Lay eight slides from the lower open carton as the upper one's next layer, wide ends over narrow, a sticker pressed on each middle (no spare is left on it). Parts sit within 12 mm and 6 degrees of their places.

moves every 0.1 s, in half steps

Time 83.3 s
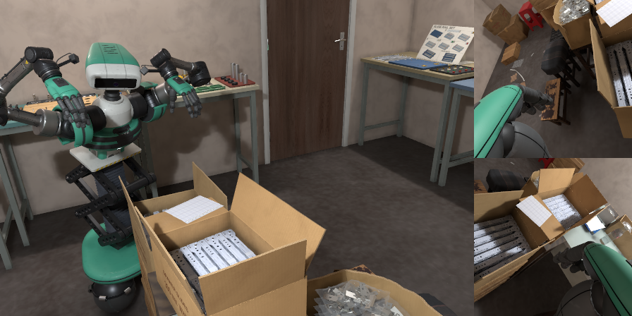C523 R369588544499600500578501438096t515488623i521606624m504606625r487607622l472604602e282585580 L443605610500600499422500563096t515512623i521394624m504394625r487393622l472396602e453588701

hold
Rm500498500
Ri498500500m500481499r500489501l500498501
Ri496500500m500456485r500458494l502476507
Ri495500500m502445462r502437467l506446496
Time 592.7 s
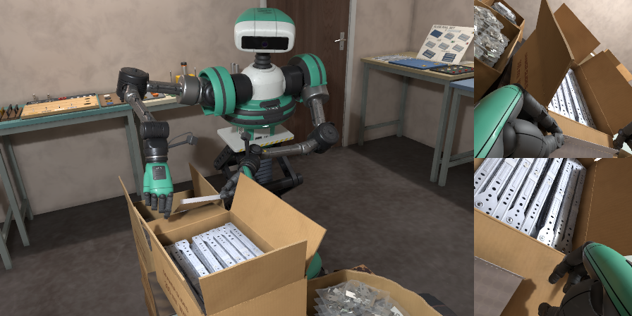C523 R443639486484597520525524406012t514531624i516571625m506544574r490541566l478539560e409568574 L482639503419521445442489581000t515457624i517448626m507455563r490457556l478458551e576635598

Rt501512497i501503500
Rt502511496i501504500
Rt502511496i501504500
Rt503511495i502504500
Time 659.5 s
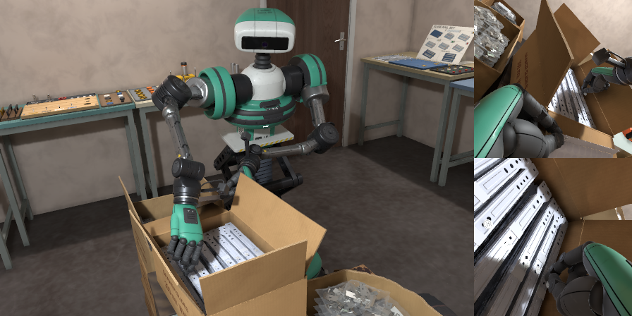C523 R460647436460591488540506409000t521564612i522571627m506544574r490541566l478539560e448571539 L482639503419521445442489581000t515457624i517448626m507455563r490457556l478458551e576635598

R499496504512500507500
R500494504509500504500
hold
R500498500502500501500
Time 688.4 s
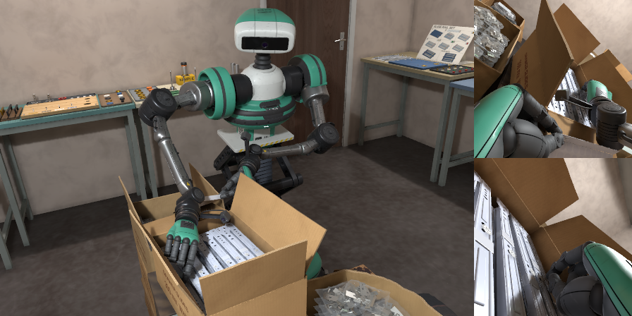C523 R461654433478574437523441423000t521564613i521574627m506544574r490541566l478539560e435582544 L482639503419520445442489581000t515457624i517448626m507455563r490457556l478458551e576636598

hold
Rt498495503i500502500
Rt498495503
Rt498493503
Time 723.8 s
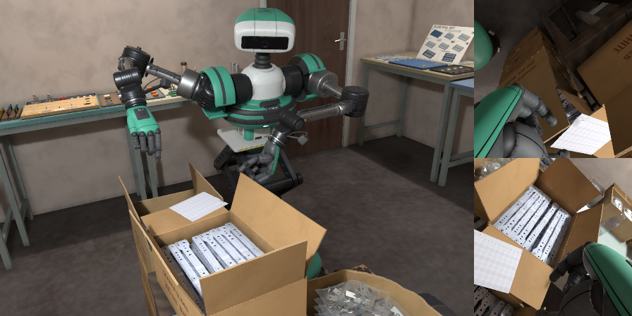C523 R437604501496600506549507413024t515520625i515574626m506544574r490541566l478539560e407555600 L499629513410518461484402492021t515478624i515429625m507456574r490460566l479461559e600598587

hold
hold
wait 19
R514518525498486499500
R528538548496474499500
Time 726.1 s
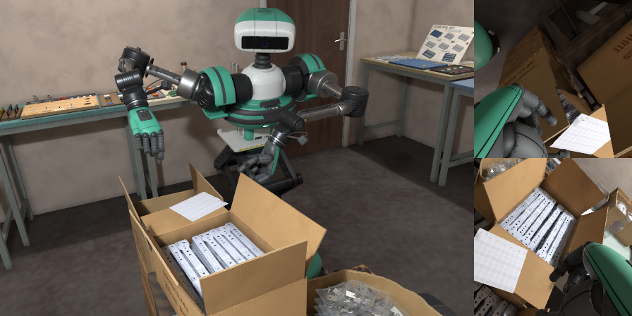C523 R439607504496600505555506417024t515520625i515574626m506544574r490541566l478539560e407555601 L499629513410518461484402492021t515478624i515429625m507456574r490460566l479461559e599598587

R539548565497466497500
R543554571499464497500
R543558571497462497500
R543558571497462497500e494520536
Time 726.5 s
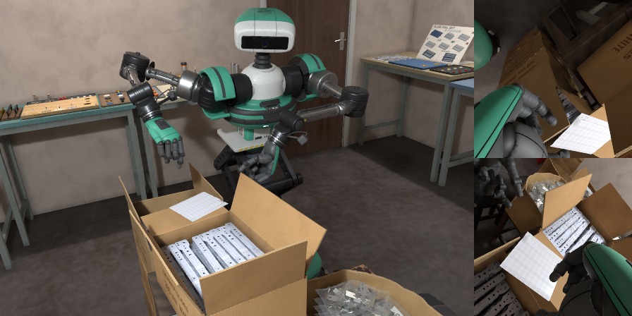C523 R447617517497600502573503431024t515520625i515574626m506544574r490541566l478539560e404561610 L499628513410518461484402492021t515478624i515429625m507456574r490460566l479461559e599598587

R544558572499462497500
R543558571499462497500
R536558560500468496500
R530560544501476498500
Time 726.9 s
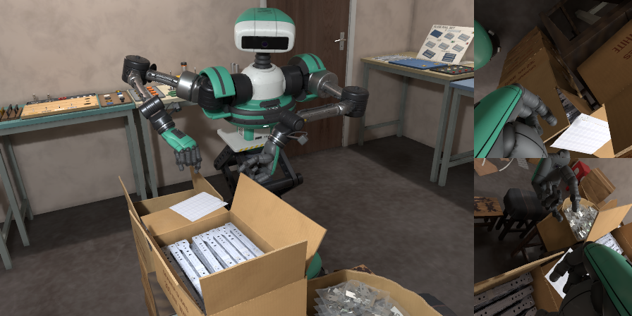C523 R457631532500600500589500454024t515520625i515574626m506544574r490541566l478539560e403565616 L499628513410518461484402492021t515478624i515429625m507456574r490460566l479461559e599598587

R520558525
R513554512501496498500
R509550506
R509546506500500500500
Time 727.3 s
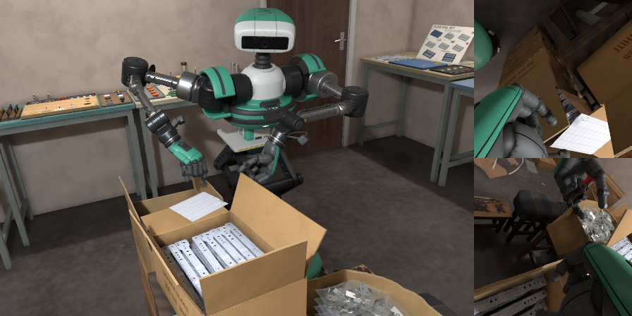C523 R460642535501600500591499458024t515520625i515574626m506544574r490541566l478539560e402566614 L499629513410518461484402492021t515478624i515429625m507456574r490460566l479461559e599598587

R510530508
R515512510
R516500509
R516498509
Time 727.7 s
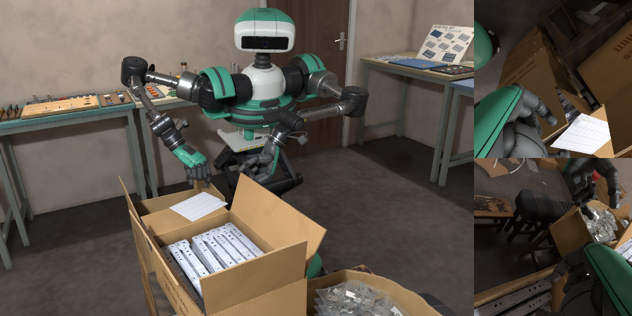C523 R463645537500600500591500458024t515520625i515574626m506544574r490541566l478539560e402566613 L499628513410518461484402492021t515478624i515429625m507456574r490460566l479461559e599598587

R514500508i499499500
R510500506
R507500505
hold
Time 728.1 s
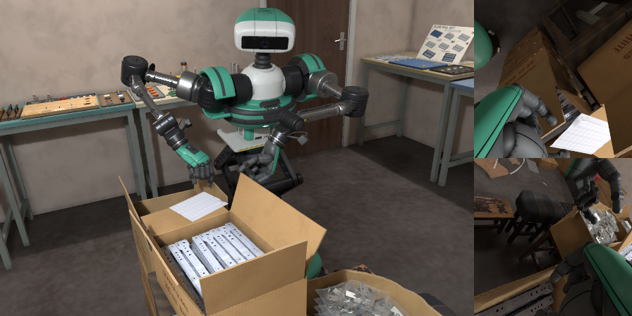C523 R465645538500600500591500458024t515520625i515574626m506544574r490541566l478539560e403565613 L499629513410518461484402492021t515478624i515429625m507456574r490460566l479461559e599598587

hold
Ri501499499
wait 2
R488484493
R477466487
R476438486
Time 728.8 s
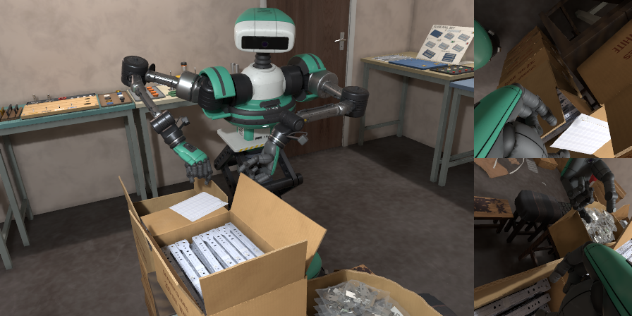C523 R462641536500600500591500458024t515520625i516573625m506544574r490541566l479539560e403566614 L499629513410518461484402492021t515478624i515429625m507456574r490460566l479461559e599598587

R477416482500502500500i499501501
R473410461500508500500e501494498
R467414437500514500500e500492472
R463418420501516498500
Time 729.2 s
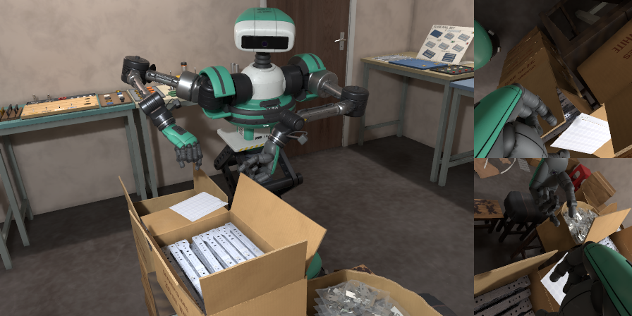C523 R456624528500600499588500453024t515520625i515574626m506544574r490541566l479539560e403565614 L499628513410518461484402492021t515478624i515429625m507456574r490460566l479461559e599598587

R460422413501518498500
R457426407500520500500
R456434405500520500500
R455450402500520500500
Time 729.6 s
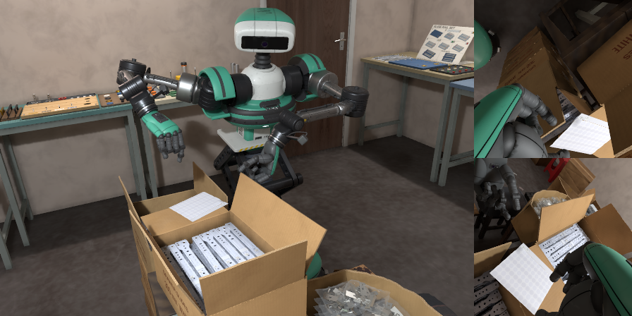C523 R447608509500600500581500441024t515520625i515574626m506544574r490541566l479539560e402566601 L499628513410518461484402492021t515478624i515429625m507456574r490460566l479461559e599598587

R453466397500518500500
R452484394499516502500
R454500395499514502500
R458508406497514501500
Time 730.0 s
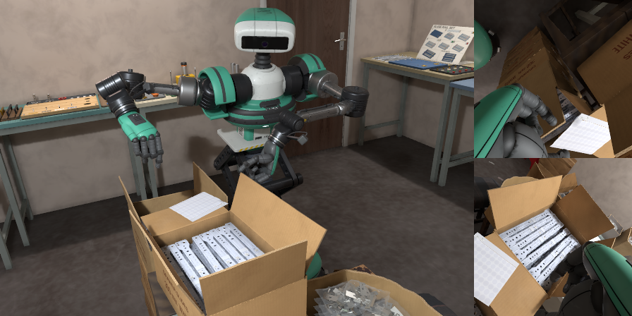C523 R437604487500600501573500432024t515520625i515574626m506544574r490541566l479539560e405573581 L499629513410518461484402492021t515478624i515429625m507456574r490460566l479461559e599598587

R464508419497512501500
R463508425497510501500
R460514422499512502500
R463516414501512503500e599552389
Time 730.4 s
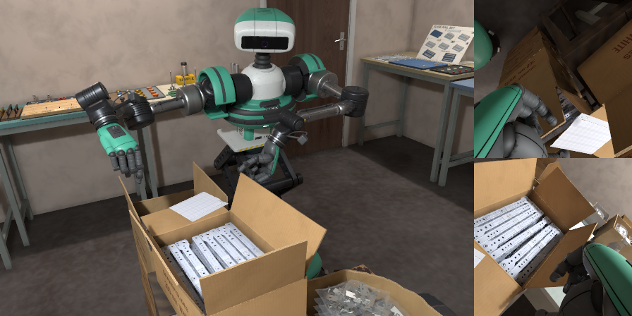C523 R429605472502600500568499427024t515520625i515574626m506544574r490541566l479539560e415593561 L498628513410518461484402492021t515478624i515429625m507456574r490460566l479461559e599598587

R474508420501510503500e595498409
R480504432500508504500
R482500448498506506500
R490496472
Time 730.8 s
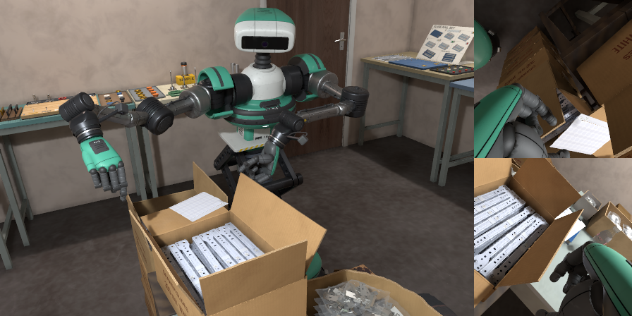C523 R423607455502600501562500422024t515520625i515574626m506544574r490541566l479539560e432587545 L499629513410518461484402492021t515478624i515429625m507456574r490460566l479461559e599598587

hold
hold
hold
hold
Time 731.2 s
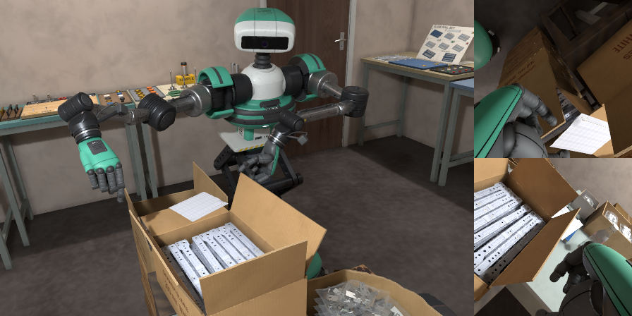C523 R422607454500600500562500421024t515520625i515574626m506544574r490541566l479539560e433585544 L498629513410518461484402492021t515478624i515429625m507456574r490460566l479461559e599598587

hold
R498496499
R498496499
hold
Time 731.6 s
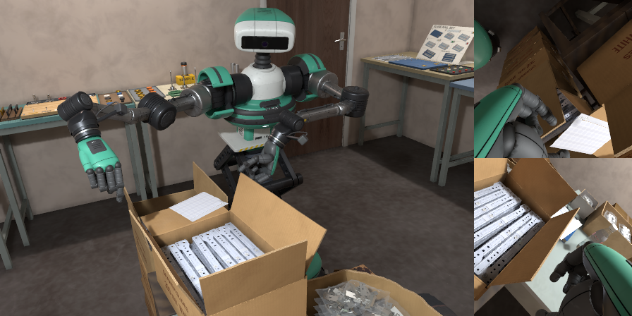C523 R422606454500600500562500421024t515520625i515574626m506544574r490541566l479539560e434584544 L499629513410518461484402492021t515478624i515429625m507456574r490460566l479461559e599598587

hold
R505524493
R509552484
R510564480
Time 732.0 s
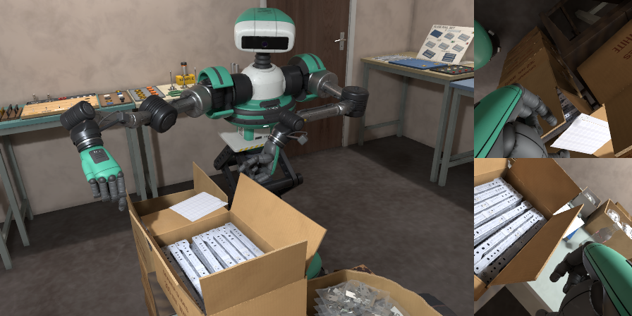C523 R423613452500600500562500421024t515520625i515574626m506544574r490541566l479539560e434586544 L499629513410518461484402492021t515478624i515429625m507456574r490460566l479461559e599598587

R511558483
R513536494500502500500
R515510506
R515496510
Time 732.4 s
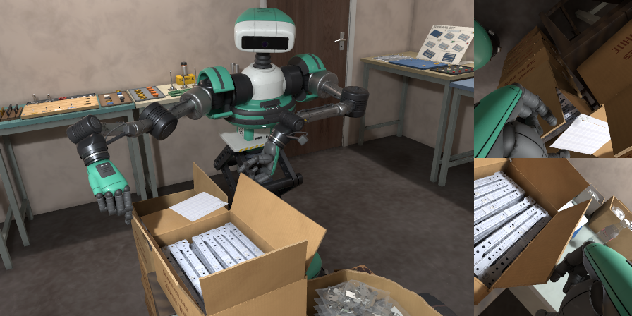C523 R426620451500600500561500421024t515520625i515574626m506544574r490541566l479539560e433592544 L499629513410518461484402492021t515478624i515429625m507456574r490460566l479461559e599598587

R517494511
R519494512
R517494511
R510496506
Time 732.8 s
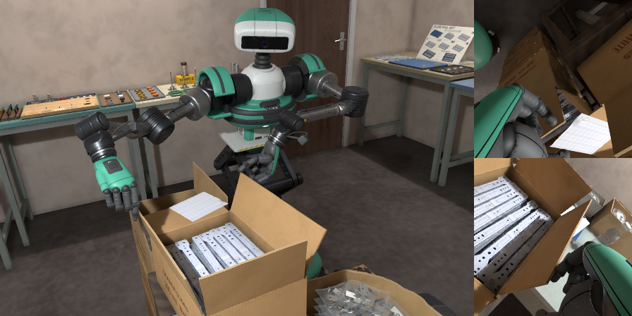C523 R429619453500600500561500421024t515520625i515574626m506544574r490541566l479539560e430597547 L498629513410518461484402492021t515478624i515429625m507456574r490460566l479461559e599598587

R503498503i501499499
hold
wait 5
R502500501
Ri499500501
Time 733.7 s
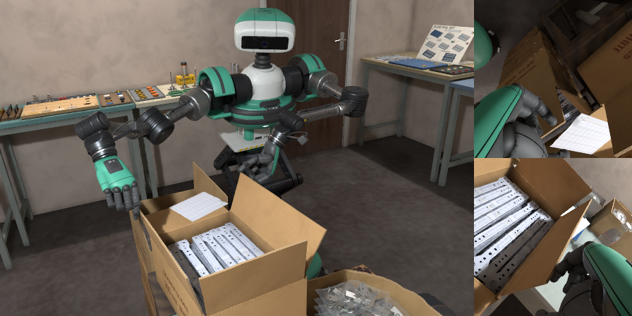C523 R430619453500600500561500421024t515520625i515573625m506544574r490541566l479539560e430597547 L499629513410518461484402492021t515478624i515429625m507456574r490460566l479461559e599598587

R501500503
hold
Ri500499500
R498498499t500499500i500501500
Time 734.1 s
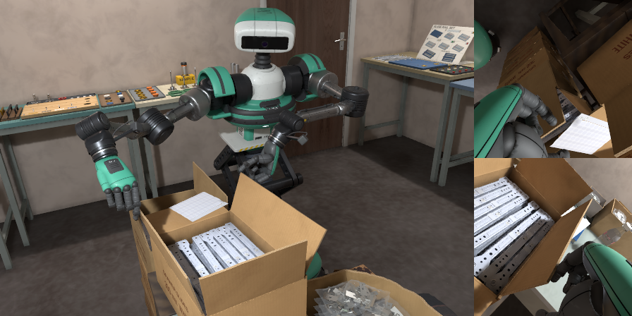C523 R430619454500600500561500421024t515520625i515574626m506544574r490541566l479539560e430598547 L499629513410518461484402492021t515478624i515429625m507456574r490460566l479461559e599598587

R485484494t500496500i500504500
R473466493
R471440503
R474422517
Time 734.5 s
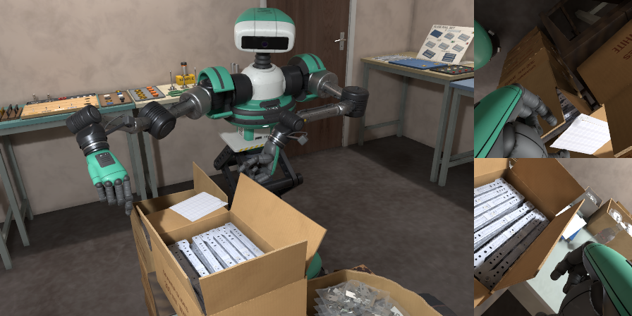C523 R425612453501600500561500421030t515516625i515578626m506544574r490541566l479539560e433590545 L499629513410518461484402492021t515478624i515429625m507456574r490460566l479461559e599598587

R468424543
R460440568
R453456585
R453464589e424516571
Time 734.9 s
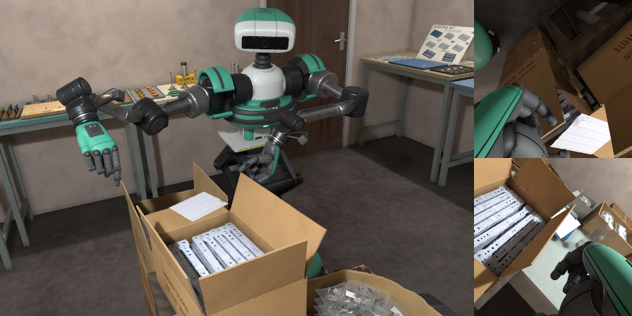C523 R418599465500600500561500421030t515516625i515578626m506544574r490541566l479539560e424591551 L499629513410518461484402492021t515478624i515429625m507456574r490460566l479461559e599598587

R462470579e432500574
R471476568e439478572
R484482545 L502500501
hold
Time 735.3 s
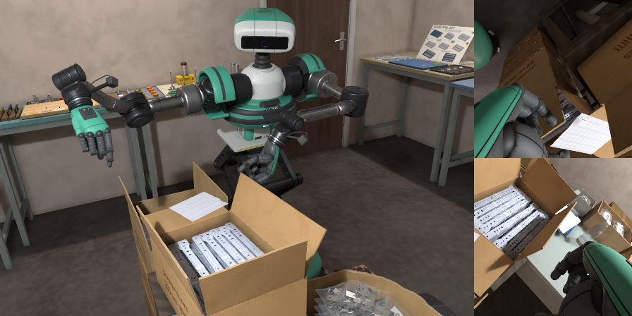C523 R411594479499600500561500421030t515516625i515578626m506544574r490541566l479539560e411588566 L498629513410518461484402492021t515478624i515429625m507456574r490460566l479461559e599598587

hold
R502500501
hold
R499498502
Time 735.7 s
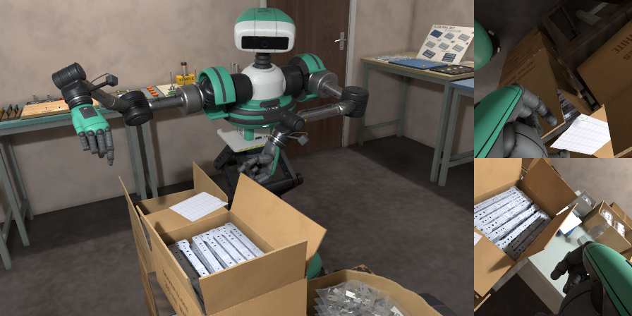C523 R411594480500600501561500421030t515516625i515578626m506544574r490541566l479539560e411587566 L499629513410518461484402492021t515478624i515429625m507456574r490460566l479461559e600598587

R499500502498500499500
R500500500
hold
R500498500500500500500
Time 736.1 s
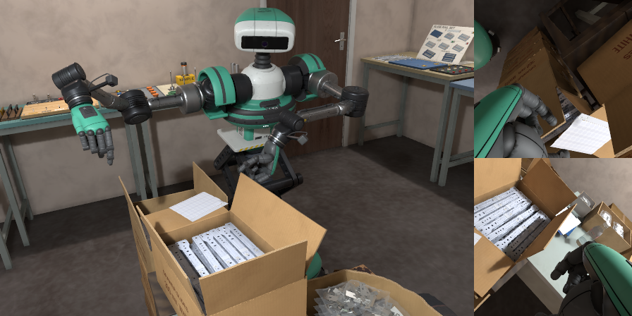C523 R411594480500600500561499421030t515516625i515578626m506544574r490541566l479539560e410587567 L499629513410518461484402492021t515478624i515429625m507456574r490460566l479461559e600598587

R500500500
hold
hold
hold
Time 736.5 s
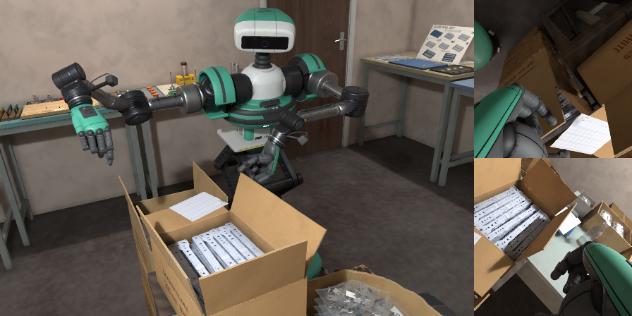C523 R411594480500600500561500421030t515516625i515578626m506544574r490541566l479539560e410587567 L499629513410518461484402492021t515478624i515429625m507456574r490460566l479461559e600598587

hold
hold
hold
hold
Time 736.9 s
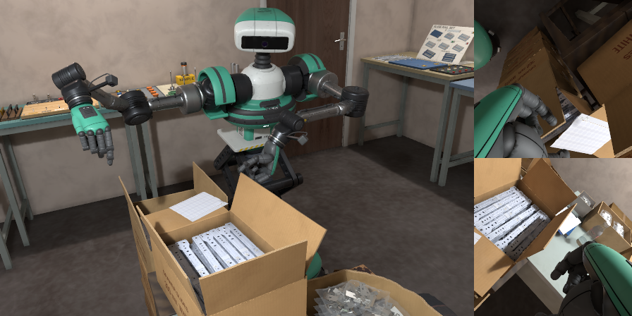C523 R411594480500600500561500421030t515516625i515578626m506544574r490541566l479539560e410587567 L499629513410518461484402492021t515478624i515429625m507456574r490460566l479461559e600598587

hold
hold
hold
hold
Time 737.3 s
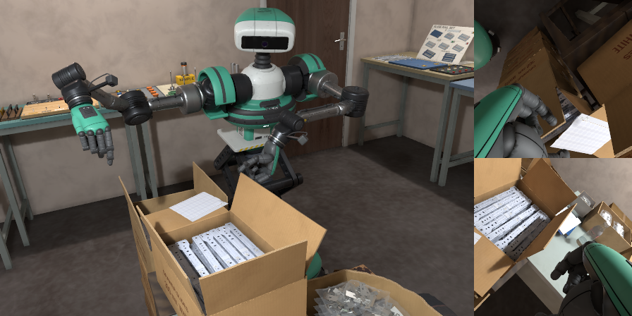C523 R411594480500600500561500421030t515516625i515578626m506544574r490541566l479539560e410587567 L499629513410518461484402492021t515478624i515429625m507456574r490460566l479461559e600598587

done
